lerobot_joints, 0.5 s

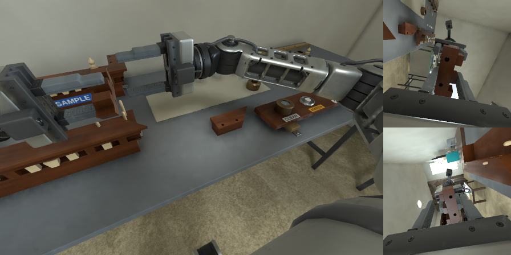R joints 69 57 -70 111 -18 39 11, 413 -40 1071, 0 100 0, 0 0 -100, 58. L joints 58 54 -59 120 -35 33 24, 374 10 1071, 0 -100 0, -1 0 100, 39. Torso joints 347. Base. Head -24 46. Camera 114 -33 1221, 64 -28 -72, -41 -91 0
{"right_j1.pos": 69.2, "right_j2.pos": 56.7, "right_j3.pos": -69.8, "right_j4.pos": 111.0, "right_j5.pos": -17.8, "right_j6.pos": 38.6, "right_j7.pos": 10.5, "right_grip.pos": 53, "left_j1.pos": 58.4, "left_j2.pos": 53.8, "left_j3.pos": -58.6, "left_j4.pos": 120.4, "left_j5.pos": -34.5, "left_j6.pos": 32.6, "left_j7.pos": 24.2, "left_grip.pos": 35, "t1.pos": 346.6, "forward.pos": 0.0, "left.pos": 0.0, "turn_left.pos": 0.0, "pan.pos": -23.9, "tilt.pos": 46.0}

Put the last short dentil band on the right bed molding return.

{"right_j1.pos": 68.8, "right_j2.pos": 61.7, "right_j3.pos": -69.4, "right_j4.pos": 109.9, "right_j5.pos": -13.9, "right_j6.pos": 44.2, "right_j7.pos": 7.2, "right_grip.pos": 53, "left_j1.pos": 58.4, "left_j2.pos": 53.8, "left_j3.pos": -58.6, "left_j4.pos": 120.4, "left_j5.pos": -34.5, "left_j6.pos": 32.5, "left_j7.pos": 24.2, "left_grip.pos": 26, "t1.pos": 346.6, "forward.pos": -0.1, "left.pos": 0.0, "turn_left.pos": 0.0, "pan.pos": -23.8, "tilt.pos": 46.0}
